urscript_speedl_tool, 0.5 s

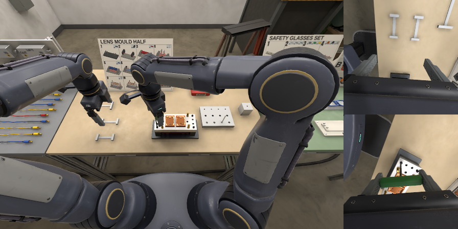R -68 469 322, 0 100 -1, -53 1 85, 83. L -278 469 344, 0 100 0, 0 0 100, 110. Base. Head 0 55. Camera 656, 0 82 57, 100 0 0

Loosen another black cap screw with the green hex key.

speedl(in_tool([0.000, 0.001, 0.011, -0.01, 0.00, 0.03]), a=5) # right
rq_move(93) # right
speedl(in_tool([0.000, 0.000, 0.000, 0.00, 0.00, 0.00]), a=5) # left
rq_move(0) # left
set_base([0.000, 0.000, 0.000])
set_head([0.00, 0.00])
